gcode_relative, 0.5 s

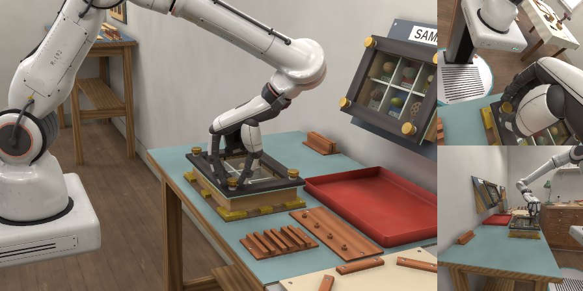R 474 -146 94, 0 1 -100, -71 71 0, 18, tips 21 47 176, 34 87 179, 9 86 178, -14 60 80, -31 60 72. Base. Camera 14 -1145 555, 37 87 -33, 92 -39 1

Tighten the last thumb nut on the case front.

G91 G1 X-0.6 Y2.0 Z0.3 A0.0 B0.0 C44.8 S31.8
M100 (thumb) -0.1 -5.9 0.2
M100 (index) -0.2 7.1 -0.6
M100 (middle) -0.1 9.3 -0.1
M100 (ring) 0.2 -1.2 5.4
M100 (little) -0.1 -2.7 6.8
